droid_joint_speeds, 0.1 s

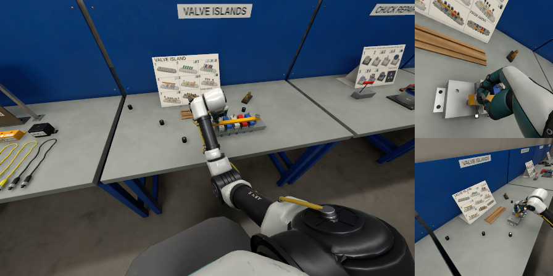R joints 38 0 93 -23 -96 29, 575 -297 93, 0 -1 -100, 78 -62 1, 3, tips 2 41 119, 24 59 125, 10 59 125, -11 42 56, -22 42 51. Torso joints 332. Base. Head -23 46. Camera 90 -38 571, 61 -27 -75, -39 -92 2

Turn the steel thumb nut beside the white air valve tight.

[0.00, 0.00, 0.00, 0.00, 0.00, 0.00, 1.00, -0.024, -0.094, 0.053, 0.011, 0.058, 0.024, 0.002, 0.061, 0.026, 0.000, 0.000, 0.000, 0.003, -0.010, 0.010, 0.000, 0.000, 0.000, 0.00, 0.00, 0.00]
